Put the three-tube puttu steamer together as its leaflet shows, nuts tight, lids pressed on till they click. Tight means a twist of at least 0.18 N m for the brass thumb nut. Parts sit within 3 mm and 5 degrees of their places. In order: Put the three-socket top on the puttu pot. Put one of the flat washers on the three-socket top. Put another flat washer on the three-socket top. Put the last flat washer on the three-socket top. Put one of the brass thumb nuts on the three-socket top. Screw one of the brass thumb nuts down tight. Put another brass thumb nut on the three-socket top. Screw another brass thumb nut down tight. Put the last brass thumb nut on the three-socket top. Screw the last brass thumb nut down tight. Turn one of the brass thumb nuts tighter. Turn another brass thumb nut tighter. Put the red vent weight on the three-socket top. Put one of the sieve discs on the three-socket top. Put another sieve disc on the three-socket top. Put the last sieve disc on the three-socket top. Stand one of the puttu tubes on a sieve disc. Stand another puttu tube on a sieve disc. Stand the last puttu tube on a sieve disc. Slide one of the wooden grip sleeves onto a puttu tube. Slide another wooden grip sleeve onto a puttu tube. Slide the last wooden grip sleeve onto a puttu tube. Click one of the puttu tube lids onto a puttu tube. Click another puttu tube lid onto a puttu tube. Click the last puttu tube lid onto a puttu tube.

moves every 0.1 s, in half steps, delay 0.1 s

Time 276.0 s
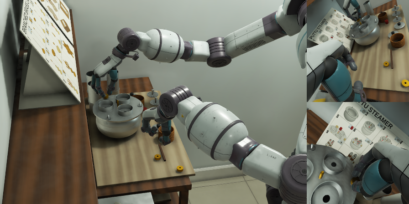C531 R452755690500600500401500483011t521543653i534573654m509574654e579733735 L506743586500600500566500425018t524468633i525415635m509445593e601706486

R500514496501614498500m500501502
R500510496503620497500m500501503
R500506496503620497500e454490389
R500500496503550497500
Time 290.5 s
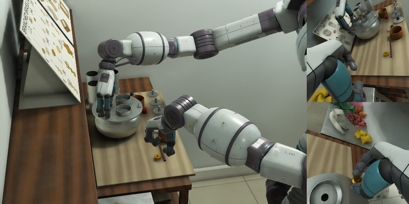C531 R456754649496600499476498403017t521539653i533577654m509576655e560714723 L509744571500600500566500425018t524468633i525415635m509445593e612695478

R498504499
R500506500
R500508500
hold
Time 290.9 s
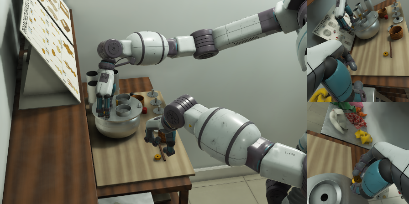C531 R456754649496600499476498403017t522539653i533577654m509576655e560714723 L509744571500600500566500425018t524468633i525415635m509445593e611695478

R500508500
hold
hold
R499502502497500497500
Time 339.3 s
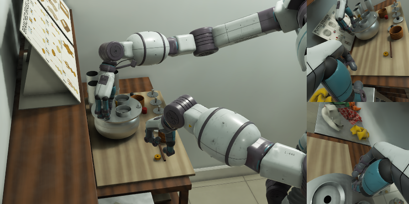C531 R456756649500600500465500406010t521543653i534573655m509574654e560712726 L509744571500600500566500425018t524468633i525415635m509445593e612695478

hold
R500502500
R500502500
hold
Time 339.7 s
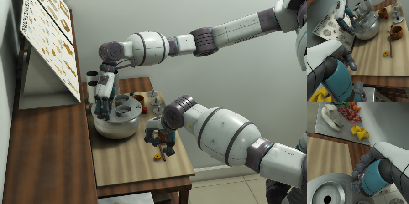C531 R456757648500600500465500406010t521543653i534573655m509574654e560712726 L509744571500600500566500425018t524468633i525415635m509445593e611695478

hold
R501504498502532501500e518522515
R503508499503566499500
R505510498500584500500
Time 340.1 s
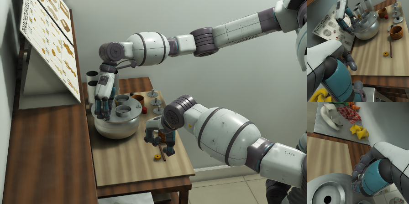C531 R456757648500600501453501412010t521543653i534573655m509574654e563716728 L509744571500600500566500425018t524468633i525415635m509445593e612695478

R503504499499586502500
R503504497499586502500
R502502496502588501500
R502502496502592501500
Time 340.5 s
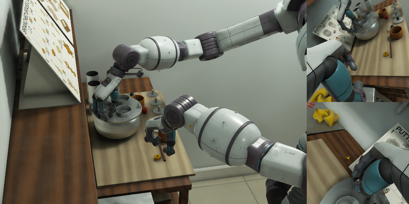C531 R457758648501600500412500453010t521543653i534573655m509574654e568722730 L509744571500600500566500425018t524468633i525415635m509445593e612695478

R500502496502598501500
R500500496504608502500
R500496496504618500500
R500492496
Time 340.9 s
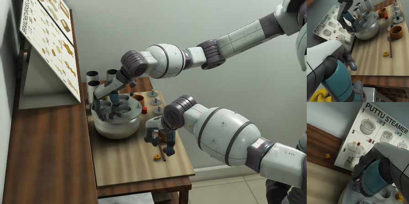C531 R457758647501600499402501521010t521543653i534573655m509573654e567727715 L509744571500600500566500425018t524468633i525415635m509445593e611695478

R499488497504482502500e497490516
R501492507504410502500e509482586
R503494512502388501500e512476598
R502496510498390499500
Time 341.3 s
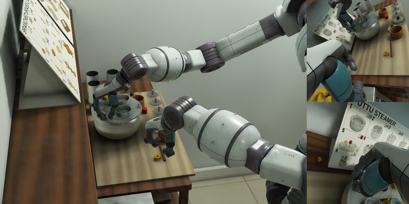C531 R457756647500600501400500505010t521543653i534573655m509574655e567725723 L509744571500600500566500425018t524468633i525415635m509445593e612695478

R498498504496400500500
R496498500496406500500
R496500500496410498500
R497500503496412498500e472454503
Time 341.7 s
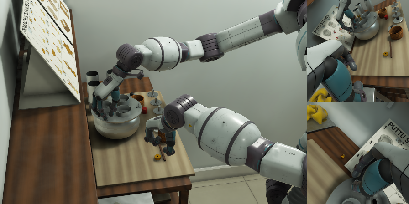C531 R457756648499600502420501440010t521543653i534573655m509574655e566718731 L509744571500600500566500425018t524468633i525415635m509445593e612695478

R498506504495414498500e464442492
R496506505496434498500e467448489
R497504501496492498500
R501508498499546497500
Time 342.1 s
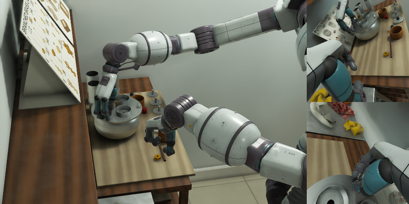C531 R456757648499600501459501409010t521543653i534573655m509574655e561710730 L509744571500600500566500425018t524468633i525415635m509445593e611695478

R504506500498576499500
R504502500499580502500
R503504497499580502500
R500502496502582501500
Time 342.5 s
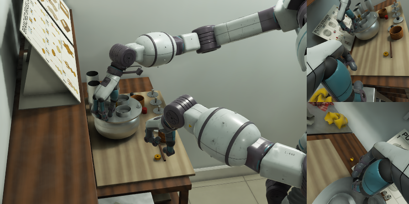C531 R457758648500600500420500440010t521543653i534573655m509573654e565714735 L509744571500600500566500425018t524468633i525415635m509445593e612695478

R500502496502588501500
R500502496502596501500e495524454
R502500496502606501500
R500498496504616500500
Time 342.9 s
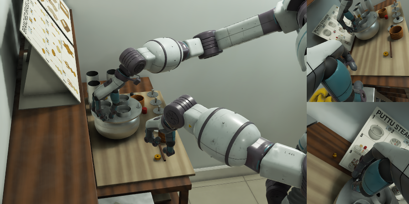C531 R457758647501600499400501498010t521543653i534573655m509573654e565719727 L509744571500600500566500425018t524468633i525415635m509445593e611695478

R500492496504588500500e477504415
R500488496504502502500e495488498
R500488504504422502500e511480573
R501492512502390501500e517478592
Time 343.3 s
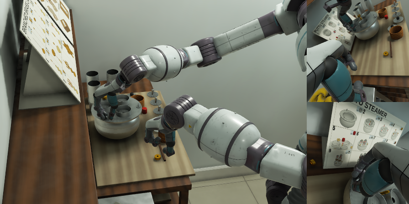C531 R456756646500600500404500529010t521543653i534573655m509574655e563719724 L509744570500600500566501425018t524468633i525415635m509445593e611694478

R502496510498392499500e513476577
R498496504496402500500e507472556
R497500501496410500500
R496498500496416500500
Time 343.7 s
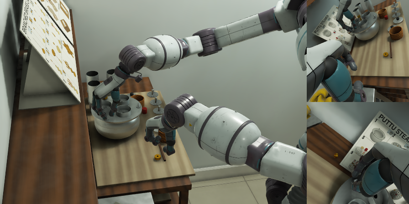C531 R457756648500600502409501458010t521543653i534573655m509574655e565713735 L509744572500600500566500425018t524468633i525415635m509445593e612695478

R497500501496418498500e479456508
R497502503496418498500e467434500
R496504505496420498500e465444480
R497504503
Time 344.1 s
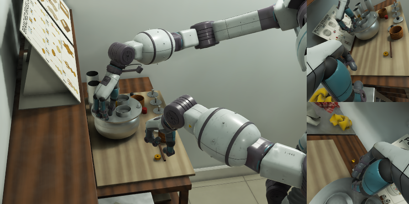C531 R456757648499600502446501416010t521543653i534573655m509574655e559703735 L509744571500600500566500425018t524468633i525415635m509445593e611694478

R500508496496510498500
R501506498498554499500
R504504500500572500500
R504502500500576500500
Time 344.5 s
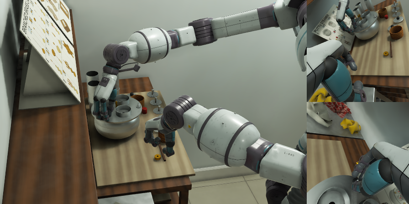C531 R456758648500600500438501421010t521543653i534573655m509574655e561704738 L509744571500600500566500425018t524468633i525415635m509445593e611695478

R503502499500576500500e509506513
R500502496502576501500
R500504496502582501500
R501504494502590501500
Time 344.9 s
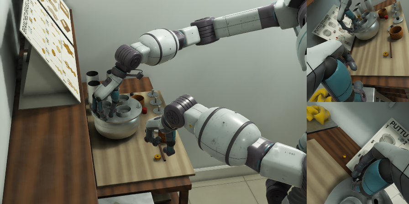C531 R457758648501600500407501463010t521543653i534573655m509574654e562706738 L509744571500600500566500425018t524468633i525415635m509445593e612695478

R502502496504596502500e485522442
R500498496504608500500m500499500
R500496496504612500500
R501494494504578502500
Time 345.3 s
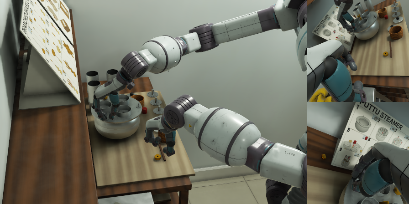C531 R457758648501600498405501532010t521543653i534573655m509573654e559711723 L509744571500600500566500425018t524468633i525415635m509445593e611695478

R500496496505534502500
hold
R502500501503500499500
R502500501m500501500e496492500
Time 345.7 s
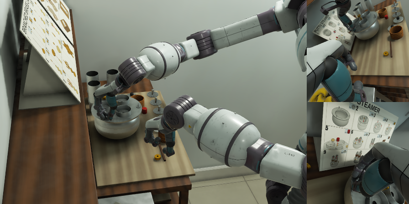C531 R456757647500600500416500554010t521543653i534573655m509573654e557711718 L509744571500600500566500425018t524468633i525415635m509445593e611695478

hold
hold
hold
hold
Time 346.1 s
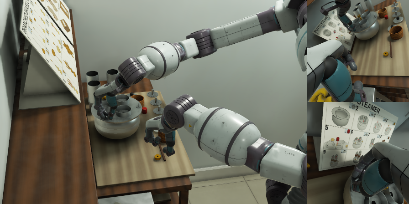C531 R457757647500600500416500554010t521543653i534573655m509574654e557710718 L509744571500600500566500425018t524468633i525415635m509445593e611695478

hold
R499498502
hold
hold
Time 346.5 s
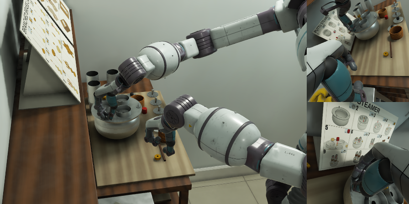C531 R457757647500600500416500554010t521543653i534573655m509574654e557710719 L509744571500600500566500425018t524468633i525415635m509445593e611695478

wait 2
Lt500503504i499495507
Lt500515515i497482517
Lt500528519i496466517
Lt499534513i498468509
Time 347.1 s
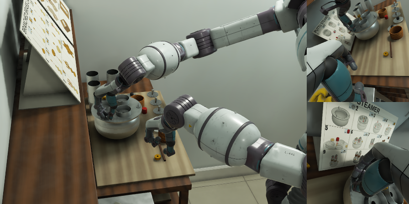C531 R457757647500600500416500554010t521543653i534573655m509574654e557710718 L509744571500600500566500425035t524478645i523401649m509445593e611695478

Lt499528504i500477500
Lt498515499
Lt498508498
hold
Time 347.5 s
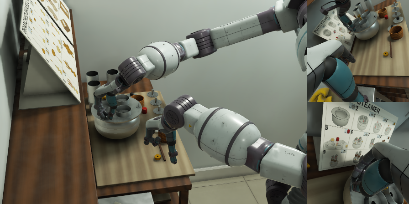C531 R457757647500600500416500554010t521543653i534573655m509574654e557710718 L509744571500600500566500425082t523511653i522371653m509445593e611695478

hold
hold
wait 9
Rt500497500i500503500m500502500 L488496508500496500500t500491502i500510502
Rt500494500i500506500m500506500 L474492514500488500500t500487502i500513502
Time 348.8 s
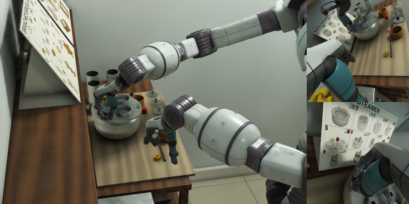C531 R457757647500600500416500554011t521542653i534574655m509574654e557710718 L508743572500600500566500425082t522512652i522373653m509445593e611695478

Rt500491500i500509500m500509500 L458502525500478500500t500486501i500514501
Rt500491500i500508500m500508500 L449516530498470499500t500488500i500511500
L441528537498464499500t500490500i500510500
L434530538499460502500t500490500i500510500
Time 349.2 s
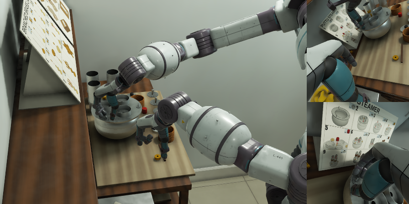C531 R457757647500600500416500554031t521532653i534583655m509584654e557710718 L499746577501600500579499439056t522495653i522391655m509445593e603705485

Ri500501500 L433532542499460502500t500489500i500510500
L431532541499458502500t500489500i500510500
L433532542497458503500t500490500i500511500
R502496501 L433534540497458503500t499491500i500511500
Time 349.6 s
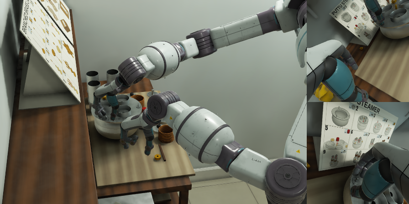C531 R457757647500600500416500554032t521532653i534584655m509584654e557710718 L485752585501600500593499464036t522482653i522404655m509445593e592719499

R502476501 L433534542497458503500t500491500i500505500
R501452503 L431534541499458502500t500498500i500504500
R502430519500496500500 L433532542497458501500t500497500
R508430541500490500500e501470551 L433534540497458503500t500499500i500503500
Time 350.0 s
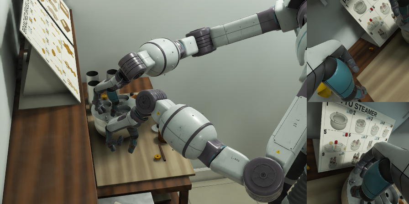C531 R457749648500600500415500553032t521531653i534584655m509584654e556708720 L471758593501600500600499492026t521475653i522411655m509445593e581729516

R515450573500486500500e518478581 L433534542497458503500t500495499i501506499m500500497
R521480593498482499500e534492599 L432534544497458503500t500498500i500500499m499500500
R523500607499482497500e546502607 L432532544497458501500i500498500m500500501
R523504609499482497500e551502605 L433536542497460501500
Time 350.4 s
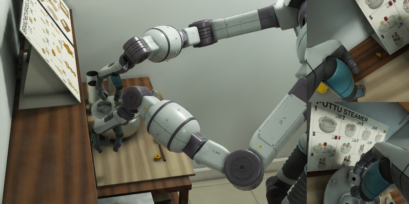C531 R461742665500600501410500543032t521531653i534584655m509584654e562705739 L458765601501600500598499521022t521472653i522413654m508445593e571734535

R523504607498482499500e556498603 L432534539497460503500
R523502607498482499500e560494600 L432532539497458503500
R526502606498482499500e562492594 L433532542497458501500
R525504608498482499500e565490589 L433534542497458501500
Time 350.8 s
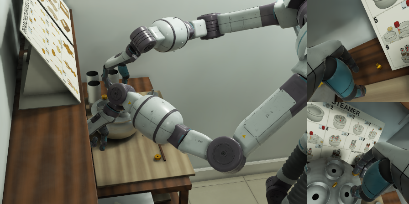C531 R466743686500600500405500531032t521531653i534584655m509584654e574704758 L444771609502600500588498548023t521472653i522412655m509445593e561734556

R523504607500482500500e567486585 L439532538497462503500
R523504607500482500500 L447534533497466503500
R524504606498482499500 L461536524497472501500
R522500605498482499500 L471534515497480501500
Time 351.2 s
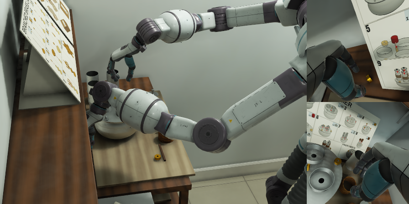C531 R471744708500600501402500519032t521531653i534584655m509584654e587701775 L433778616502600500574499568023t521472653i522412655m509445593e552729576

R520500595498484499500 L485528509499490502500
R519502583498486499500e552478550 L495524502499496502500
R516504562500490500500 L498514499
R510500546500492500500
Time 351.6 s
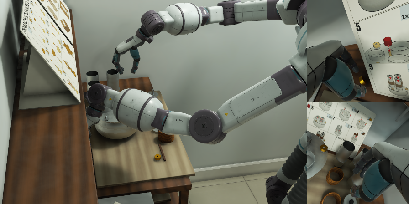C531 R475744725500600500400500509032t521531653i534584655m509584654e598698785 L431782617502600499570499571023t521472653i522412655m509445593e551728581

R505500522
hold
hold
hold
hold
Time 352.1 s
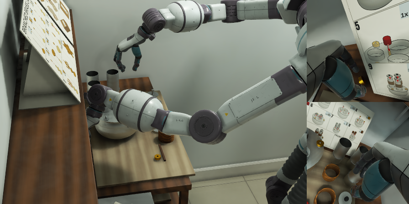C531 R475744728500600500400500507032t521531653i534584655m509584654e600697786 L431783617501600499570500571023t521472653i522412655m509445593e551728581

hold
L499514497500498500500
L500530496
L500538496500498500500
L499532497
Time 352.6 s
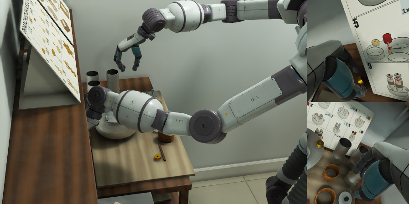C531 R475744728500600500400500507032t521531653i534584655m509584654e600697786 L431786617502600499569500572023t521472653i522412655m509445593e551729582

L499518497
hold
L503502499
hold
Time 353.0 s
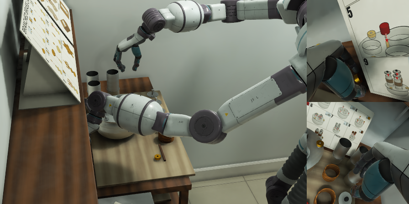C531 R475744728500600500400500507032t521531653i534584655m509584654e600697786 L430789616501600499569500572023t521472653i522412654m509445593e552729583

L500502500
Lt500496500i500503500
Lt500494500i500504500
hold
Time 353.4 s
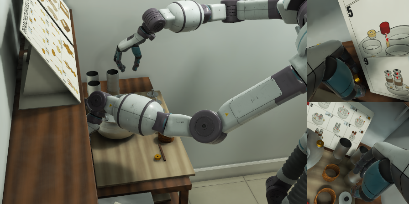C531 R475744728500600500400500507032t521531653i534584655m509584654e600697786 L430789616501600499569500572020t522469653i522413655m509445593e552729583

Lt500495500i501505500
Lt500495500
Li501505500
Lt500495500i500505500
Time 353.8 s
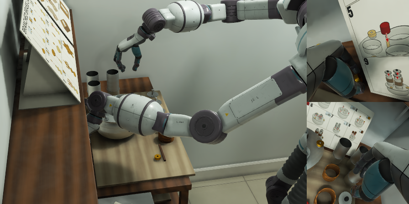C531 R475744728500600500400500507032t521531653i534584655m509584654e600697786 L430789616501600499569500572012t522463654i523417655m509445593e552729583

Lt500495500i500505500
Lt500495500i501505500
Lt500499499i500502499
Lt500496498i501506498m500500498
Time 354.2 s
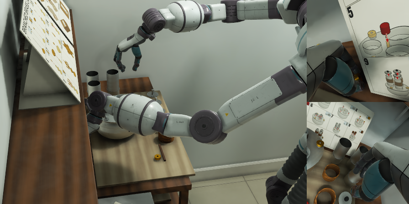C531 R476744728500600500400500507032t521531653i534584655m509584654e600697786 L430789616501600499569500572008t522461654i523419655m509445593e552729582

Lt500492497i501509497m500501496
R499500502 L500494500t501491498i502510498
L502482501i501509498m500500496
L512468499505500504500m500500496e508506468
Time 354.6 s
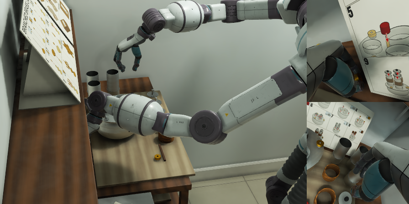C531 R475744728500600500400500507032t521531653i534584655m509584654e600697786 L431788616501600499569500572006t521460653i524421655m509446589e552729582

L526458496511504514500m500500496
L544468490520506523500m500500496
L560482488530508527500
L568496487535510529500m500500496
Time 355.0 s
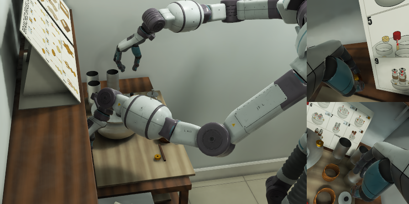C531 R475744728500600500400500507032t521531653i534584655m509584654e600697786 L438782616488599511572501570006t521460653i523421655m509446584e562739566

L569502490536512532500
L568506491536512532500m500500497e610560408
L570508492537510530500m500499498e610550414
L569508490537510530500
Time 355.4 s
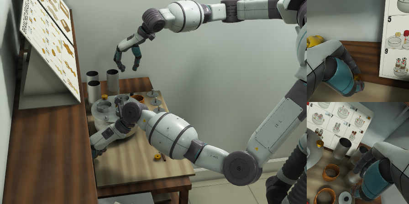C531 R475744728500600500400500507032t521531653i534584655m509584654e600697786 L450782615470588535577501564007t521460653i523421655m509445580e583751548

L569510490539510529500
L568510491539512529500
L568510491539512529500
L561518491537510526500e606524461
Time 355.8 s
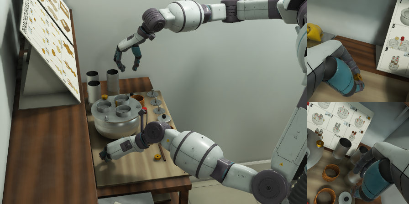C531 R475744728500600500400500507032t521531653i534584655m509584654e600697786 L464783614458569558581500558007t521460653i523421655m509445579e606758536

L553524494534508522500e590520475
L537526495525506518500
L521524498
L507516499
